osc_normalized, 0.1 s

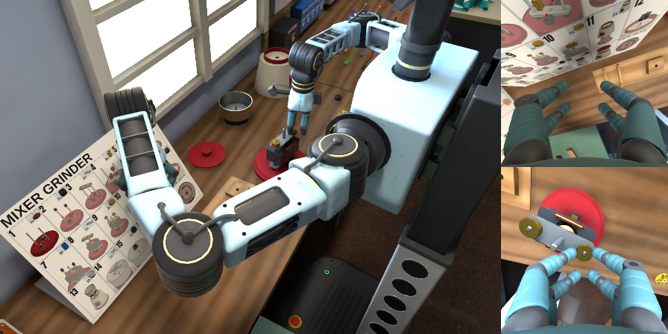R 318 -91 134, 0 0 -100, 39 -92 0, 19, tips 19 -18 131, 19 18 131, -19 12 129, -19 -12 129. L 426 358 200, -1 0 -100, -23 -97 0, 43, tips 19 30 131, 19 -30 131, -19 -29 131, -19 30 131. Base. Camera -69 674 815, 42 -57 -70, -81 -58 0

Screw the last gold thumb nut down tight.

[0.004, -0.004, 0.000, 0.000, 0.000, 0.042, 0.92, 0.000, -0.007, 0.006, 0.000, 0.014, 0.007, 0.000, -0.009, 0.004, 0.000, 0.010, 0.004, 0.000, 0.000, 0.000, 0.000, 0.000, 0.000, 0.23, 0.000, 0.000, 0.000, 0.000, 0.000, 0.000, 0.000, 0.000, 0.000, 0.000, 0.000, 0.000, 0.000, 0.000, 0.000]
